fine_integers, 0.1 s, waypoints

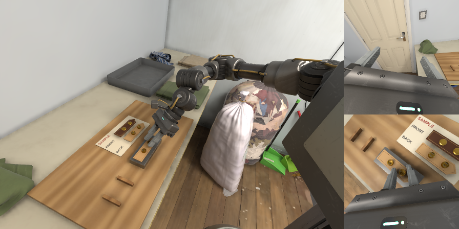R 553 -231 908, 52 34 -79, 55 -84 0, 27. L 484 421 1274, 97 -16 -17, -22 -89 -40, 110. Camera 488 237 1400, -1 -80 -60, -99 -9 13
55302,-23101,90845,-26862,-8040,-9306,2733,48378,42128,127408,-21859,6597,-19103,11000

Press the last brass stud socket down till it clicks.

55363,-23093,91709,-26852,-8061,-9350,2733,48347,42104,127493,-21851,6600,-19106,11000
